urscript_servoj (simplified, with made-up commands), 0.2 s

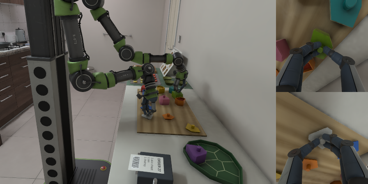R joints -27 0 99 -34 -94 -100, 445 -86 879, -6 8 -99, -54 83 10, 5, tips 0 -13 144, 12 9 146, -12 9 146. L joints 1 29 64 -17 -62 -148, 684 247 909, -8 -6 -100, 88 47 -10, 4, tips 0 10 144, 12 -10 146, -12 -12 146. Torso joints 725. Base. Camera 364 -1033 1353, 2 94 -35, 100 0 6
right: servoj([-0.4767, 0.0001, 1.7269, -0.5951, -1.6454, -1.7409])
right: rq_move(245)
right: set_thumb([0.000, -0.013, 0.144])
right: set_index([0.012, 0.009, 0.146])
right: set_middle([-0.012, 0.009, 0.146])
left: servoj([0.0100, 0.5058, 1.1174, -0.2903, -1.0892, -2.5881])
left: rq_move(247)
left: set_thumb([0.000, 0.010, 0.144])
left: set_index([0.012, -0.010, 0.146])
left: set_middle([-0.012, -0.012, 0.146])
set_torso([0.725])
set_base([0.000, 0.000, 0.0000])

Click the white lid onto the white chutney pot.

right: servoj([-0.4784, -0.0036, 1.7952, -0.5994, -1.6960, -1.7367])
right: rq_move(255)
right: set_thumb([0.000, -0.006, 0.142])
right: set_index([0.012, 0.003, 0.144])
right: set_middle([-0.012, 0.003, 0.143])
left: servoj([0.0087, 0.5026, 1.1147, -0.2904, -1.0900, -2.5870])
left: rq_move(255)
left: set_index([0.012, -0.009, 0.145])
left: set_middle([-0.012, -0.011, 0.146])
set_base([0.000, 0.000, -0.0001])
